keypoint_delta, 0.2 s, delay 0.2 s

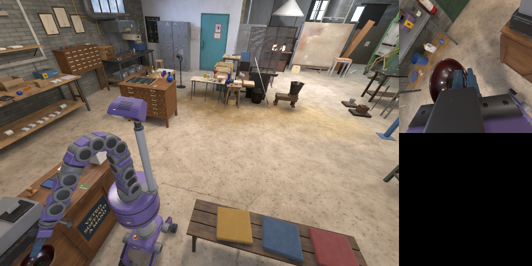R -715 896 298, -32 70 -64, -64 34 69, 11. Base. Camera 2071, 2 58 81, 100 -3 0

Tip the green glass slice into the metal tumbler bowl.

R500500500493503508508495492 B615500499
